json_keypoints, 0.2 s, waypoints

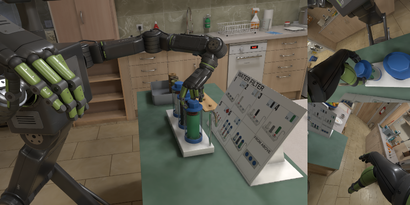R 310 -383 461, 0 0 -100, 100 0 0, 96, tips 15 -12 123, 21 106 124, 4 106 125, -13 107 122, -28 104 102. L 511 162 210, 1 1 -100, 78 63 2, 60, tips 15 -10 124, 24 -84 126, 6 -84 126, -10 -41 59, -21 -40 54. Base. Camera 542 -652 595, -21 88 -42, 98 19 -9
{"right": {"points": [310.1, -383.7, 581.5, 251.8, -383.4, 461.6, 367.8, -383.4, 461.4], "thumb": [14.9, -12.0, 123.1], "index": [21.1, 105.6, 124.2], "middle": [3.9, 106.3, 125.3], "ring": [-12.5, 106.7, 121.6], "little": [-28.2, 104.4, 102.2]}, "left": {"points": [509.3, 160.8, 329.8, 541.9, 186.8, 210.5, 480.2, 136.7, 209.2], "thumb": [15.0, -9.6, 124.2], "index": [24.1, -83.8, 125.7], "middle": [6.4, -84.4, 125.9], "ring": [-10.3, -41.4, 59.1], "little": [-21.4, -39.6, 54.2]}, "base": [0.0, 0.0, 0.000]}

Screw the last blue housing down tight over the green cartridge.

{"right": {"points": [309.3, -383.1, 582.1, 251.2, -383.0, 462.2, 367.2, -383.0, 462.1]}, "left": {"points": [509.1, 161.3, 331.0, 527.2, 197.4, 211.3, 493.2, 125.9, 210.8], "thumb": [15.3, -9.9, 124.2], "index": [24.0, -83.5, 125.7], "middle": [6.4, -84.4, 125.3], "ring": [-10.3, -41.2, 62.8], "little": [-21.4, -39.9, 55.7]}}
